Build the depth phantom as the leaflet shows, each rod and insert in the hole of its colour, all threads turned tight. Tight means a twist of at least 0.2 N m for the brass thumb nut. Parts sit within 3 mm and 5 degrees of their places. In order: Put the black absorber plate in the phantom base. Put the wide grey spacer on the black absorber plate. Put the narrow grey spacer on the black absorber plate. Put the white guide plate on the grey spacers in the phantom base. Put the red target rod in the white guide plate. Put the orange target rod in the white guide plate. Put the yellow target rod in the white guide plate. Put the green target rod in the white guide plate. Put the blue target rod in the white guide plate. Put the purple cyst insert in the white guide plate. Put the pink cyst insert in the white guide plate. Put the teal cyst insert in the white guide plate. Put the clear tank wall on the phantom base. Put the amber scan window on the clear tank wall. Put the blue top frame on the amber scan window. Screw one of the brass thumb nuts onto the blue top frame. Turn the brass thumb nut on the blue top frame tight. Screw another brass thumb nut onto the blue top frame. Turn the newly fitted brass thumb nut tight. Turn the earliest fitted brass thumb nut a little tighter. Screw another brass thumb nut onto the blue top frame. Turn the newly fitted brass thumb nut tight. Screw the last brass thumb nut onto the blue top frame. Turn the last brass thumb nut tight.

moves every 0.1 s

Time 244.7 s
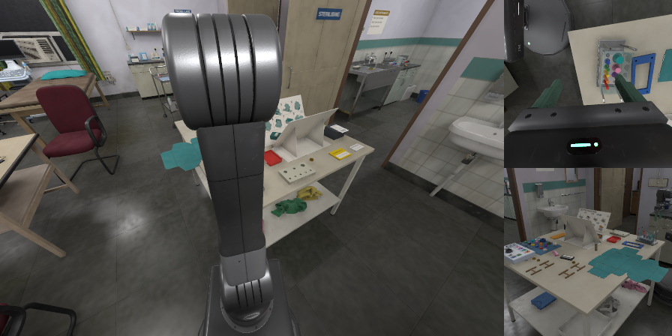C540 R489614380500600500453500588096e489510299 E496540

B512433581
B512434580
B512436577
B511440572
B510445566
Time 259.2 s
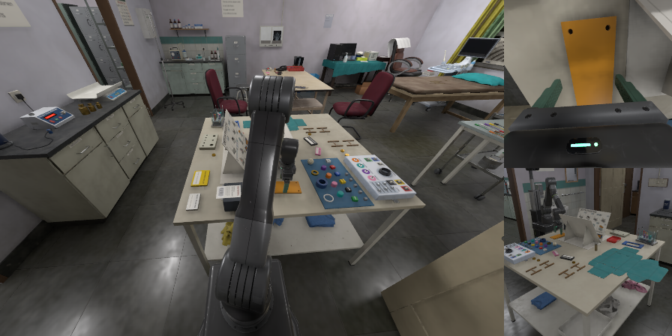C540 R541661406500600500500500600096e511534352 E496540

R499513505
R499512501
R500510499
R500509499
hold
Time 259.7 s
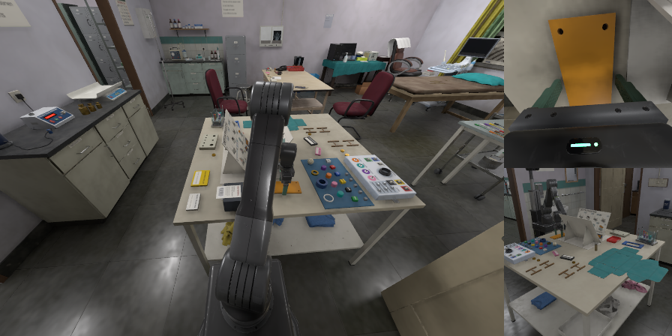C540 R541668407500600500500500600096e512538356 E496540

R499501499
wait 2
R500499499500500500460
R500499499500500500460
R500499499500500500460
hold
R499499499500500500460
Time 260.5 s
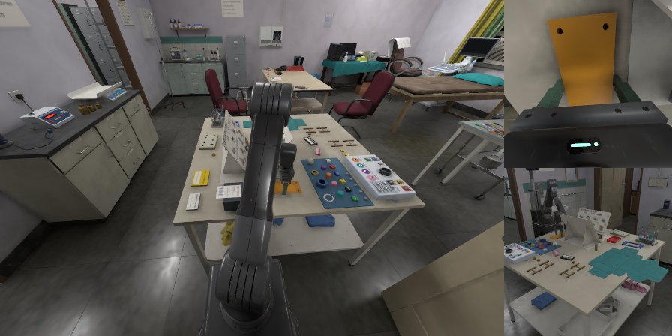C540 R541668407500600500500500600085e512538356 E496540

R499499499500500500490
R499499499500500500490
R500498499501500500490
R500495499
R500490498500500500500
R500484495
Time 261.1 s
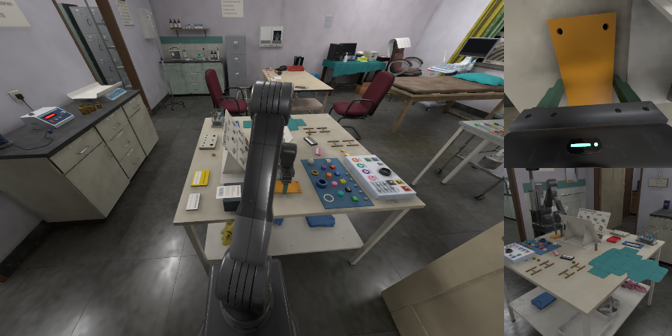C540 R541667407500600500500500600085e511537355 E496540

R500476485
R501469474
R501463470
R501459470
R499454474
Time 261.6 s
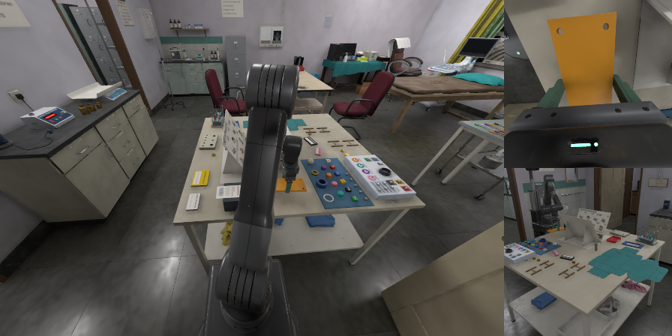C540 R542650395500600500500500600085e509525339 E496540

R495451476500501500500
R484453478500503500500
R471458482499506500500
R459467486499508500500
R451475490500509500500
